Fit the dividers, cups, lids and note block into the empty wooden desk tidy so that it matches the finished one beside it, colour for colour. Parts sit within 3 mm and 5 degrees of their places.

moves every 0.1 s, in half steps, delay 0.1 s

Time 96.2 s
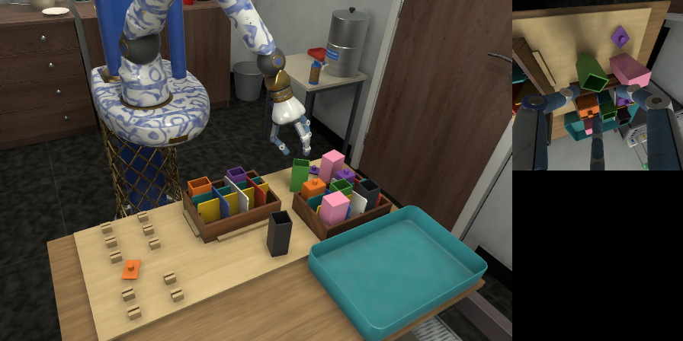C537 R538650469532593484594467493062t500461647i534519647m466519646e460536482

R516546499526498552500e554602412
R512562499520498546500
R506560501512500529500
R500546500503500512500
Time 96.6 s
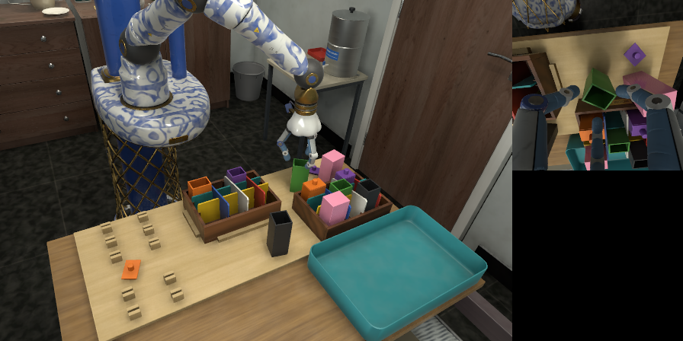C537 R540662469501600499600498491062t500461647i534519647m466519646e471554469

R498522500
R498506500500500500500
hold
hold
Rt500505500i496498500m504499500
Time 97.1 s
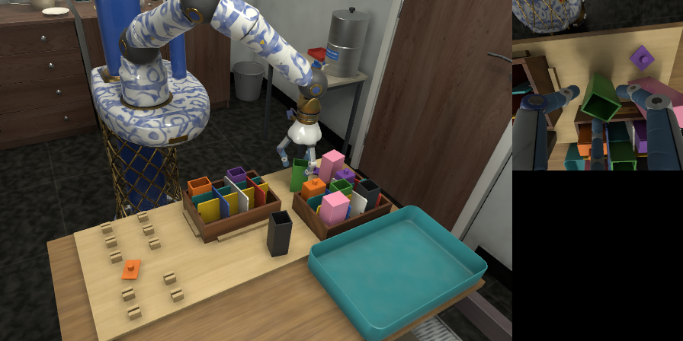C537 R540665469500600499600500491062t500461647i534519647m466519646e472557469

Rt500510500i491495500m508496500
Rt500511500i490494500m510495500
Rt500505500i496498500m508495500
Rt500504500i496497500m504498500
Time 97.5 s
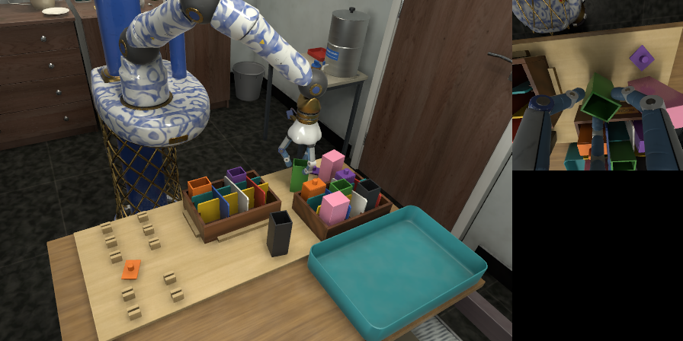C537 R540665469500600499600500491044t500471647i526515647m473515646e472556469

Rt500502499i497499499
Rt500508497i489494496m509495496
Rt500513495i482490492m517491493
R500490498t500516494i478488490m521489490
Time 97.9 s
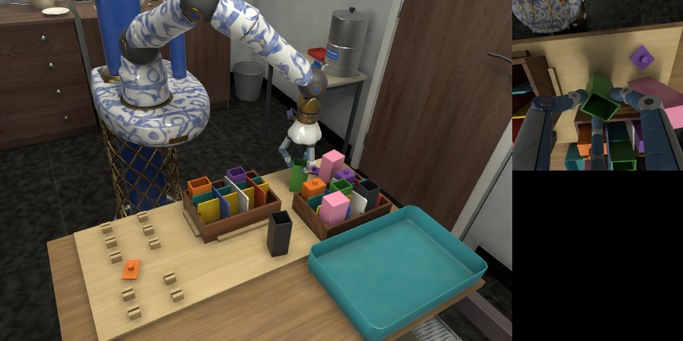C537 R540665469500600499600500491039t500474646i525514646m475514646e472556469

R500466498t500515494i478488489m521489490
R490438495500498500500t500514494i479489490m520490491
R473410486500492500500t500512495i480490491m518491492
R450402472500482500500i481491492
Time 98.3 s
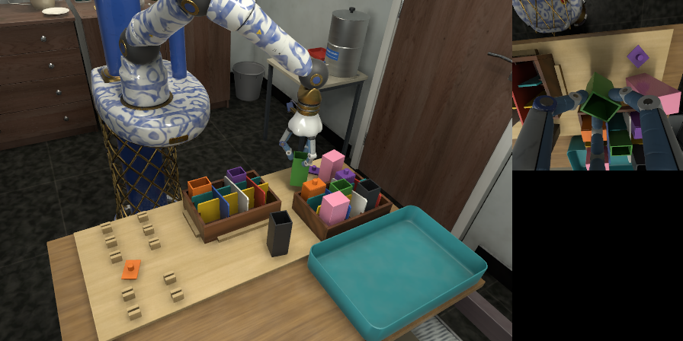C537 R537653468500600499600500493037t500476645i524513646m476513646e466550470

R426414455500474500500t500511495i482491492m517492492e413442490
R406434446500468500500t500511496m517492493e403450486
R395454439502466502500
R389468436502464502500
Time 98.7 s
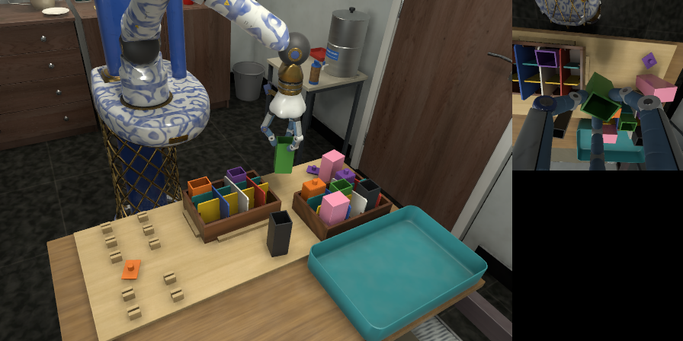C537 R519638458501600498599500514037t500476646i524513646m476513646e447538468

R387474436500462502500
R387480436500462502500t500510496i483492493m516493493
R389492436500464502500
R405508444500468500500
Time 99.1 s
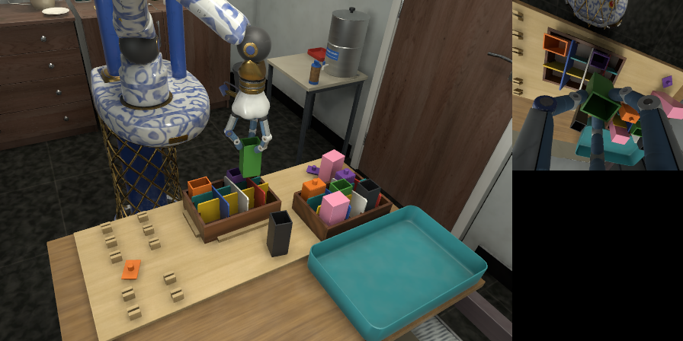C537 R495635445500600498592500540037t500475646i524513646m476513646e428533469

R437528464500478500500
R467536483500490502500e484516479
R489524493e495512484
hold
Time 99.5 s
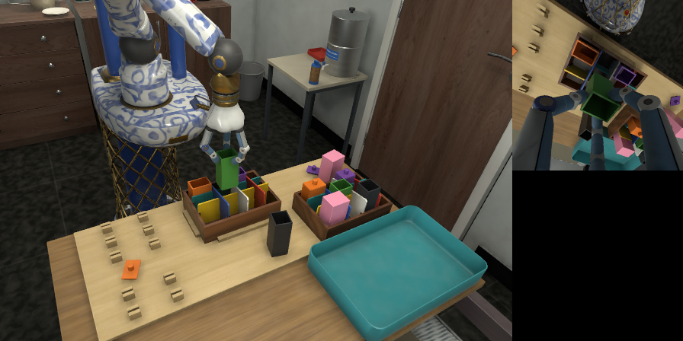C537 R486640440500600499587501549037t500475646i524513646m476513646e422534467

R500500502500500500500
hold
hold
R500502500500496500500
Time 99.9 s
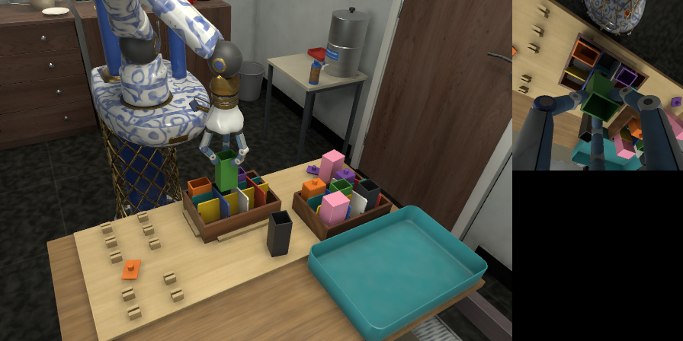C537 R486640440500600499587501549037t500475646i524513646m476513646e422534466

R498506502500494500500
R498510502
R498510500
R500510500
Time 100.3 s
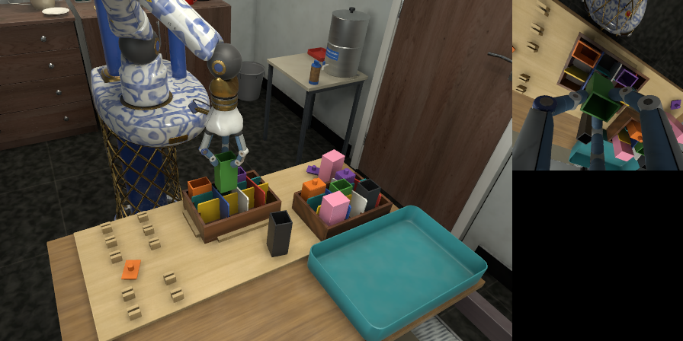C537 R486642440500600499586501552037t500475646i524513646m476513646e422535466

R500510500
R500510500
R500510500
R500510502
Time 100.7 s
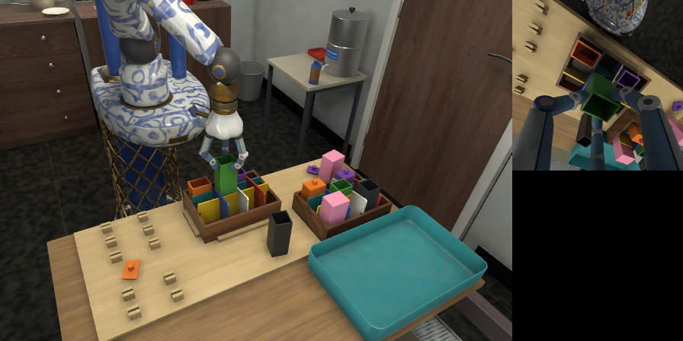C537 R486645440500600499586501552037t500475646i524513646m476513646e423536464

R500510502
R500510500i483493493m516494493
R500510500
R500510500
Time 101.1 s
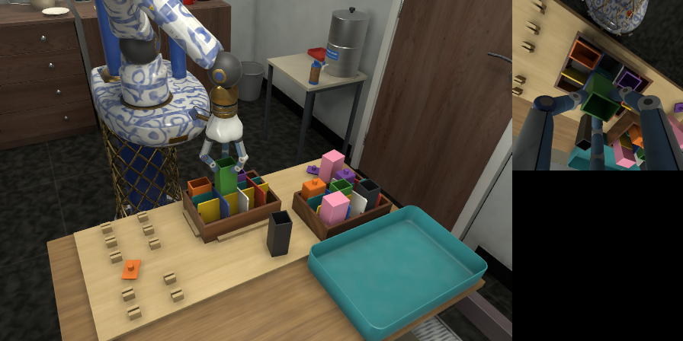C537 R486647440500600499586501552038t500476646i524513646m476513646e424537464

R500510500
R500510500i482492493m517493493
R500510500
R500510500
